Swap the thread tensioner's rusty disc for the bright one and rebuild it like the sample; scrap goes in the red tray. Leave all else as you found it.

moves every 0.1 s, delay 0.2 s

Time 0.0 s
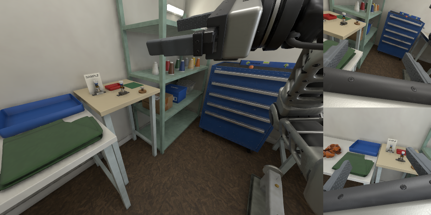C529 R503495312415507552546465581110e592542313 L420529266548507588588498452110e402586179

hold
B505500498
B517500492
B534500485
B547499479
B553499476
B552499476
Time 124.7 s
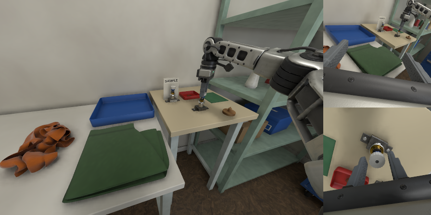C529 R554554380500600500454500411042e582514315 L420529266548507588588498452110e402586179

R500500500500439500500
R501500500500439500500
R500500500500439500500
R500501500500439500500
R500500500500439500500
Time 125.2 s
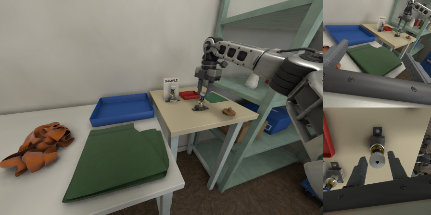C529 R554554380500600500560500420042e582515315 L420529266548507588588498452110e402586179

R500500500501439500500
R500500500501439500500e502500499
R500500500500439500500
R499499500500438500500
R500500500500439500500
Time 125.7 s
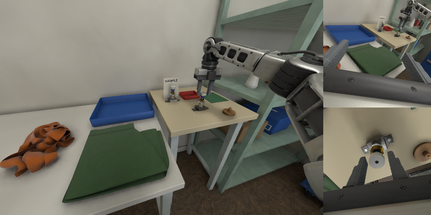C529 R554554380500600500598500520042e583516315 L420529266548507588588498452110e402586179

R501500500500439500500
R500500500500439500500
R500500500500439500500e499498500
R500500500500439500500
R500499500500439500500
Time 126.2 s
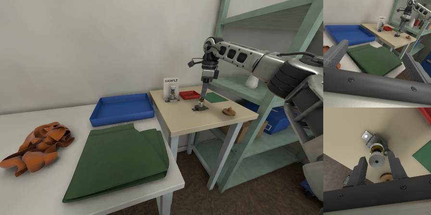C529 R554554380500600500524500597042e582517316 L420529266548507588588498452110e402586179

R500500500500439500500
R500500500500439500500
R500500500500439500500
R500501500500443500460
R500501500500463500460
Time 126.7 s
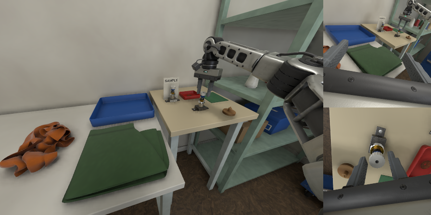C529 R554554380500600500423500564042e582517316 L420529266548507588588498452110e402586179

R500500500500486500470
hold
R500500500500504500500
R500500500500525500500
R500500500500548500500
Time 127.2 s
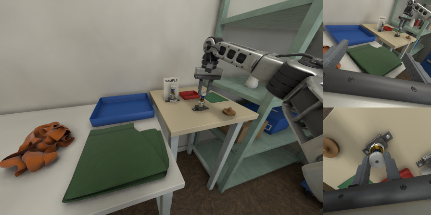C529 R554554380500600500401500514028e582518316 L420529266548507588588498452110e402586179

R500500500500559500500e500496500
R500500500500561500500
R500500500500561500500
R500500500500561500500
R500500500500561500500
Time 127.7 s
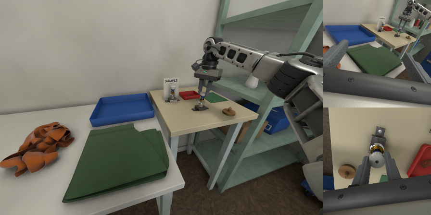C529 R554554380500600500441500581028e582517316 L420529266548507588588498452110e402586179

R500500500500561500500
R500500501500561500500e499496499
R500500501500561500500
R500500501500562500500
R500500501500562500500
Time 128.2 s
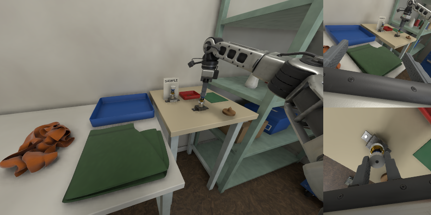C529 R554554380500600500548500588028e583517316 L420529266548507588588498452110e402586179

R500500501500561500500
R500500501500561500500
R500500501500561500500
R500500501500561500500e499495498
R500500501500561500500
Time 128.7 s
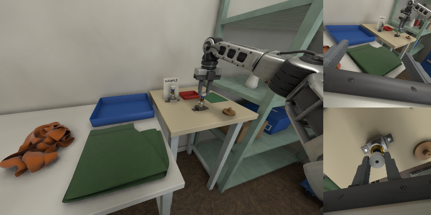C529 R554554380500600500600500495028e582516316 L420529266548507588588498452110e402586179

R500500501500562500500
R500500501500562500500
R501500501500561500500
R501500501500561500500
R501500501500561500500
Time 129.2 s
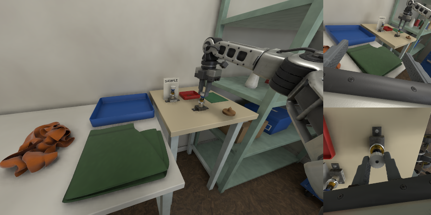C529 R554554380500600500538500408028e582515315 L420529266548507588588498452110e402586179

R500500501500561500500
R500500500500558500500
R500500500500537500500e500495498
hold
R501500500500502500500
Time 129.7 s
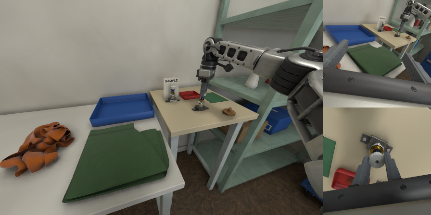C529 R554554380500600500435500424028e582514315 L420529266548507588588498452110e402586179

hold
R500500500500500500514
hold
hold
R500500500
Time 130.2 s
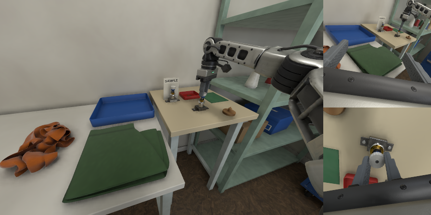C529 R554554380500600500426499433041e582513315 L420529266548507588588498452110e402586179

R500500500500496500500
R500500500500475500500
R500500500500452500500
R500500500500441500500
R501500500500439500500
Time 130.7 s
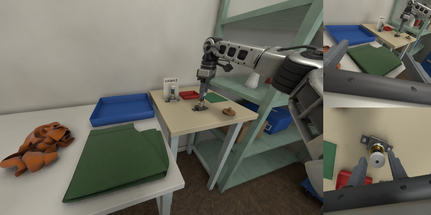C529 R554554380500600500445499417042e582513315 L420529266548507588588498452110e402586179

R500500500501439500500
R500500500501439500500
R500500500500439500500
R500500501500439500500
R500500501500439500500
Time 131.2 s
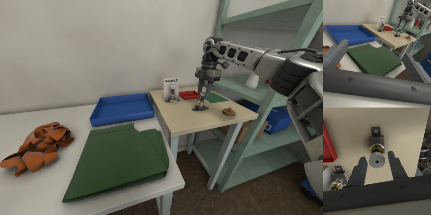C529 R554554380500600500551500414042e582515315 L420529266548507588588498452110e402586179

R500500500500439500500e500499499
R500500500500439500500
R500500500500439500500
R500500500500439500500
R500500500500439500500
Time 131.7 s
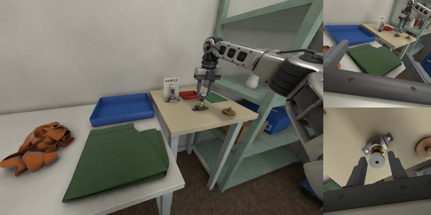C529 R554554380500600500600500509042e582515316 L420529266548507588588498452110e402586179

R500500500501439500500
R500500500500439500500
R500500500500439500500
R499500500500439500500e500499500
R500500500500439500500
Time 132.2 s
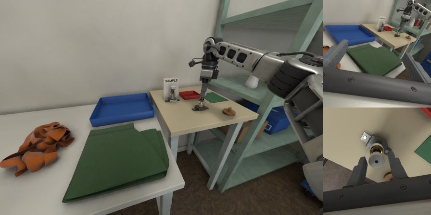C529 R554554380500600500535500594042e582517316 L420529266548507588588498452110e402586179

R500500500500438500500
R500500500500439500500
R500500500500439500500
R500500500500439500500
R500500500500443500460
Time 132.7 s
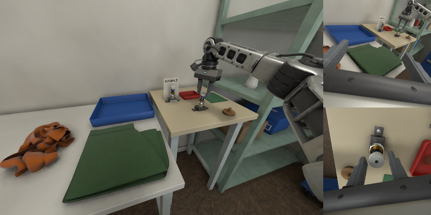C529 R554554380500600500431500572042e582518316 L420529266548507588588498452110e402586179

R500500500500464500460
R500500500500486500463
hold
R500500500500504500500
R500500500500525500500e499496500
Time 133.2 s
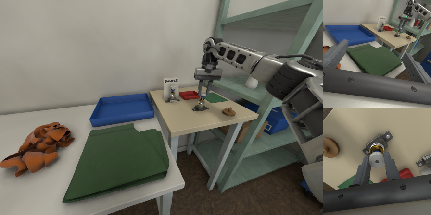C529 R554554380500600500401500514027e582519316 L420529266548507588588498452110e402586179

R500500500500548500500
R500500500500559500500
R500500500500561500500
R500500500500561500500
R500500500500561500500
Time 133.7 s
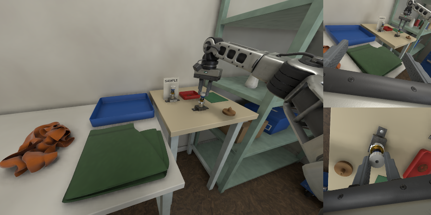C529 R554554380500600500433500574027e582517316 L420529266548507588588498452110e402586179

R500500500500561500500
R500500500500561500500e500496499
R500500501500561500500
R500500501500562500500
R500500501500562500500
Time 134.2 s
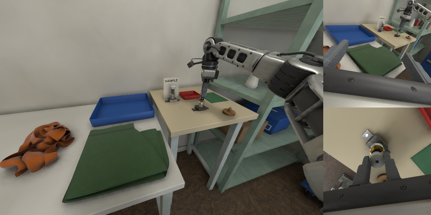C529 R554554380500600500537500593027e583517316 L420529266548507588588498452110e402586179

R500500501500561500500
R500500501500561500500
R500500501500561500500
R500500501500561500500e499495498
R500500501500561500500
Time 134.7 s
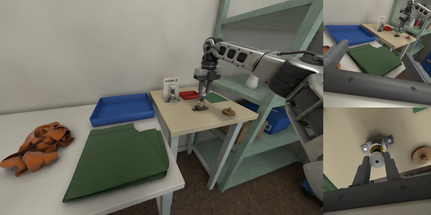C529 R554554380500600500600500506027e583516316 L420529266548507588588498452110e402586179

R500500501500562500500
R501500501500562500500
R501500501501561500500
R501500501501561500500
R501500501500561500500
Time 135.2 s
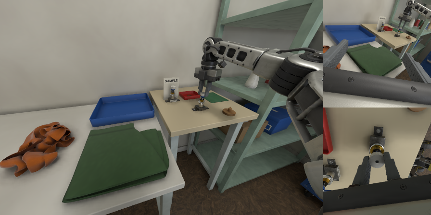C529 R554554380500600500548499413027e582515315 L420529266548507588588498452110e402586179

R501500501500562500500
R501500501501562500500e500495499
R501500500501557500500
R501500500500536500500
R501500500500514500500
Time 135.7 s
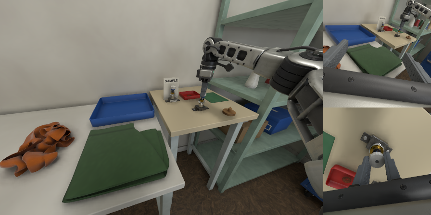C529 R554554380500600499442500418027e582514315 L420529266548507588588498452110e402586179

hold
hold
R501500500500499500515
hold
hold
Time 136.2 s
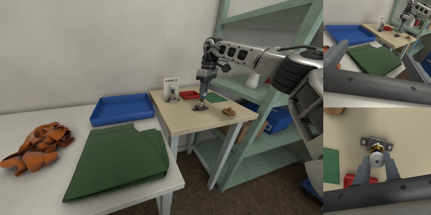C529 R554554380500600500426500433032e582513315 L420529266548507588588498452110e402586179

hold
R499500500500496500500
R499500500500476500500
R500500500500454500500
R500500500500443500500
R500500500500441500500
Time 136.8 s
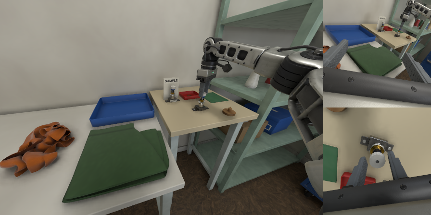C529 R554554380500600500437500423042e582514315 L420529266548507588588498452110e402586179

R500500500501440500500
R500500500501440500500
R500500500500441500500
R500500500500441500500e500499500
R500500500500440500500
